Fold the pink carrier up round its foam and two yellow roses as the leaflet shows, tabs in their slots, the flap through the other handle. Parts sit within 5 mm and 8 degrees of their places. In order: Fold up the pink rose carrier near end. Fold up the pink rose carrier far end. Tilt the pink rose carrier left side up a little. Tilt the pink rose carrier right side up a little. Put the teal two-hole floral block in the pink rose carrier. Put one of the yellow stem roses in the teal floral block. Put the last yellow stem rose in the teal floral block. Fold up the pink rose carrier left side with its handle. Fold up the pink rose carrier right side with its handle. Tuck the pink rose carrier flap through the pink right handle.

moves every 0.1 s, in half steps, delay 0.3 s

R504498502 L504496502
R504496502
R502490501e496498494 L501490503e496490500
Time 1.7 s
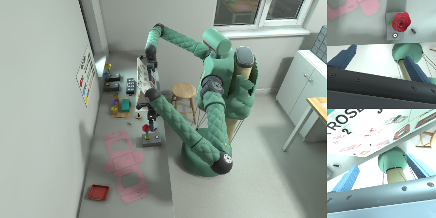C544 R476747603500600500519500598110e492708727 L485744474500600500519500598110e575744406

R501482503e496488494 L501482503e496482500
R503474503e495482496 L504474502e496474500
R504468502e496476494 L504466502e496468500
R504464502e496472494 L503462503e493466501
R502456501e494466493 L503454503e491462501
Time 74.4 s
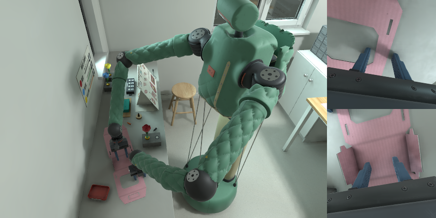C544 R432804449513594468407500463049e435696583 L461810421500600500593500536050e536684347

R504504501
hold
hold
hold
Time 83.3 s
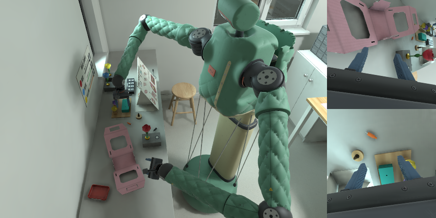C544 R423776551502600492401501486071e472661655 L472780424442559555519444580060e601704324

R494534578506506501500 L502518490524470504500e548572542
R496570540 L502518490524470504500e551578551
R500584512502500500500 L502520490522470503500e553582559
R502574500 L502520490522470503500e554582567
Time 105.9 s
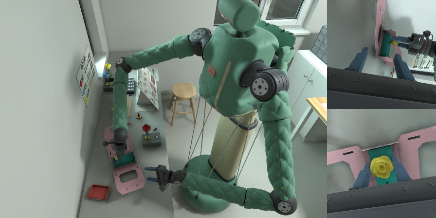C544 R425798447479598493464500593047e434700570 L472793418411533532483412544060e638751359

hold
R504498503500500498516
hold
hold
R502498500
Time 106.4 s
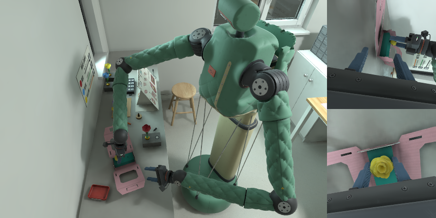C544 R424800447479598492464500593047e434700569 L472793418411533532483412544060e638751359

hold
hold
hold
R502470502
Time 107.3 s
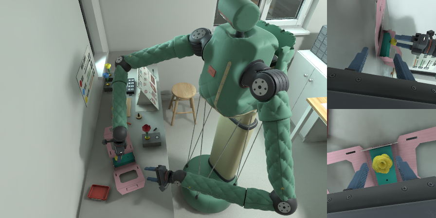C544 R425792447479598492464500593066e433698571 L472793418411533532483412544060e638751359

R479470594500508500500
R478490604500508500500e516478579
R477498610500508500500e519476582
R477498608500508500500e523476583
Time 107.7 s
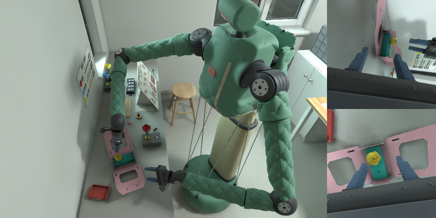C544 R422776457480598493467500594066e432689581 L472793418411533532483412544060e638751359

R479498606502508498500
R479498604502508498500
R477498608500508500500
R479498606500508500500
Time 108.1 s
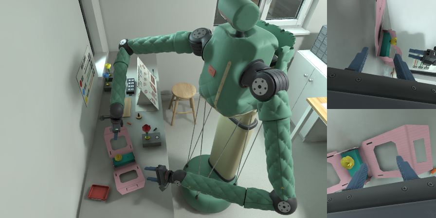C544 R417776481479598494472500596066e437683602 L472793418411533532483412544060e638751359

R479496606500508500500e535472570
R480496602500508500500e535472562
R477498604500508500500e537472561
R477498606502508500500
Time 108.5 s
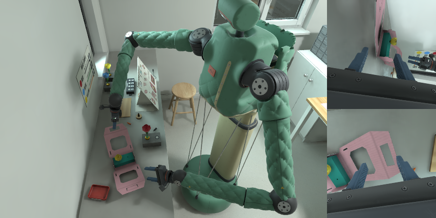C544 R412776505480598495478500598066e446678621 L472793418411533532483412544060e638751359

R479496604502508500500
R479496604500508500500
R479496604500510500500
R480498602500508500500
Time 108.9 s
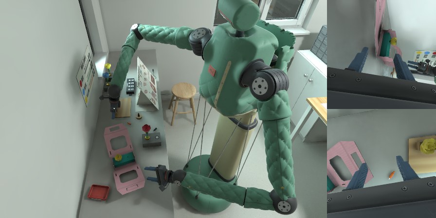C544 R407777528479598497484499599066e456671636 L472793418411533532483412544060e638751359

R480508598500508500500
R482524586500508500500
R490544551 L502498498
R497556516
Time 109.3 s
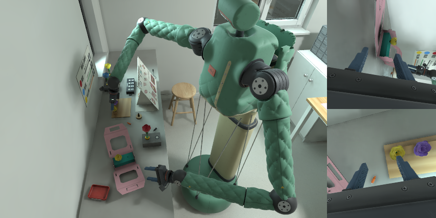C544 R402777551479598498490500600066e466665649 L472793418411533532483412544060e638751359

R502540500
hold
hold
hold
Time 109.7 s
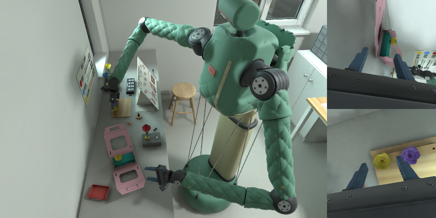C544 R400787560480598499493500600066e469665652 L472793418411533532483412544060e638751358

hold
hold
R503498496
hold
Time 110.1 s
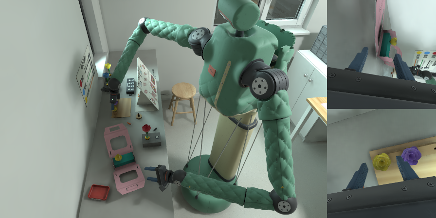C544 R400788561480598499493500600066e469666651 L472793418411533532483412544060e638751359

R503496496
hold
hold
R504496501
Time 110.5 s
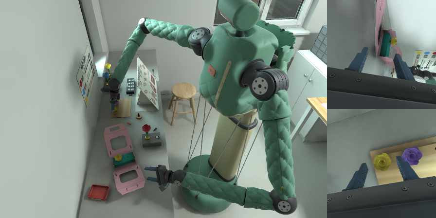C544 R400788560480598499493500600066e469666651 L472793418411533532483412544060e638751359

R504506501e488504488
R504526501e484512483
R502540500e481518479
R504544501
R504532501
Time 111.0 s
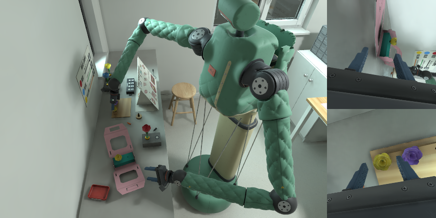C544 R400789560480598499493500600066e468666651 L472793418411533532483412544060e638751359

hold
hold
hold
R502496498
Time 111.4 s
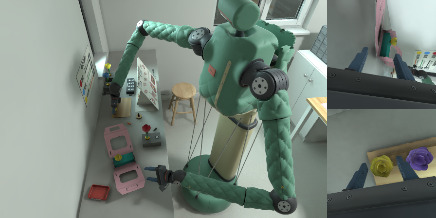C544 R400798560480598499493500600066e466669648 L472793418411533532483412544060e638751359

R502498498502500502477
hold
R502496500500500500500
hold
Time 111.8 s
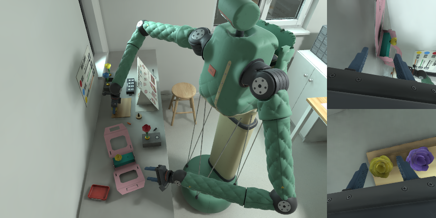C544 R400798560480598499493500600066e466669648 L472793418411533532483412544060e638751359

hold
hold
R502496498500500500495
hold
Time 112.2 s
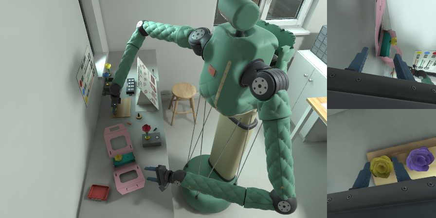C544 R400798560479598499493500600047e466669648 L472793418411533532483412544060e638751359

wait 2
R504470501
R504442501
R502422500
R505418497
R506406489
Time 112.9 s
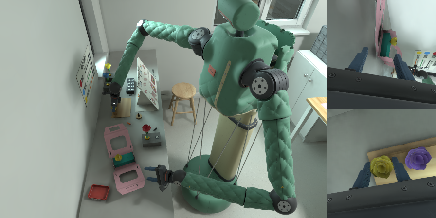C544 R400794560479598499493500600047e466669648 L472793418411533532483412544060e638751359

R510406477500498500500
R520430449500496500500
R531462418500494500500
R538486403500492500500e451520452
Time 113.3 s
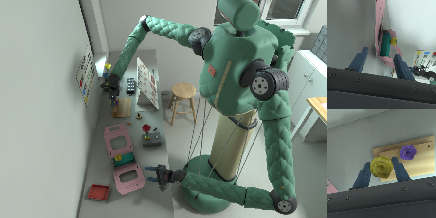C544 R401776559479598499493500600047e471662654 L472793418411533532483412544060e638751359

R538494399500492500500e448522447
R538494399500492500500
R540498399500492500500
R540498403500492500500
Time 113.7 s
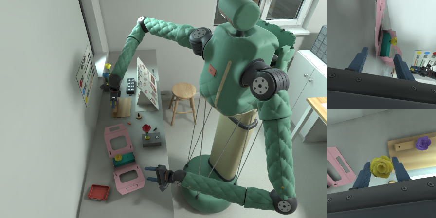C544 R407769541479598498488500599047e466663650 L472793418411533532483412544060e638751359

R540496401500490500500
R540496399500490500500e447528425
R540496401500492500500
R538496401500492500500
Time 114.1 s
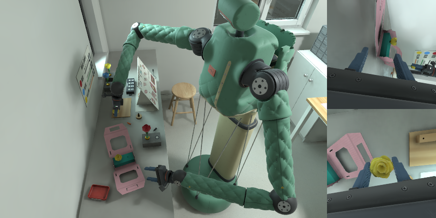C544 R415769519479598497482499598047e456670638 L472793418411533532483412544060e638751359

R538498403500492500500
R540498401500492500500e456530406
R540496399500492502500e459528404
R540496399498492502500e464530405
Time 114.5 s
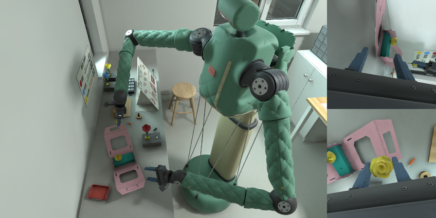C544 R423769497480598496476499597047e446676622 L472793418411533532483412544060e638751359

R540496403498492500500e469528404
R540496401500492500500e470526396
R538500401500492500500e474526395
R531524418500494500500
